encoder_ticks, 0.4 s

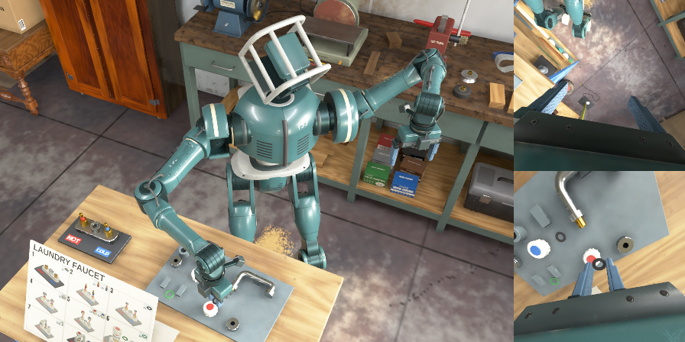R joints 84 45 -80 78 -95 95 -91, 545 -285 94, 0 0 -100, 82 57 0, 24. L joints 7 122 20 113 130 -100 30, 310 354 325, 0 0 -100, 0 100 0, 110. Torso joints 374. Base. Camera 1277 -284 1384, -68 12 -72, 17 98 -1
3007,2554,1135,2940,964,3129,1009,24,2125,3434,2278,3330,3532,914,2393,110,374,0,0,2048

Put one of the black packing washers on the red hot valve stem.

2990,2764,1157,3120,994,3141,981,0,2125,3434,2278,3331,3531,914,2393,110,374,0,0,2048
